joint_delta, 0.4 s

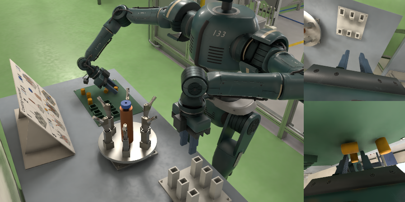R joints 72 70 -114 73 -57 87 -152, 275 -441 21, -56 42 -71, -59 -80 0, 36. L joints 115 55 -108 96 -76 92 33, 471 299 293, 0 1 -100, 11 99 1, 31. Torso joints 456. Base. Camera 945 751 895, -50 -65 -57, -80 60 1

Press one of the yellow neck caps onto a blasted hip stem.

R500500500500500500500464 B500500500
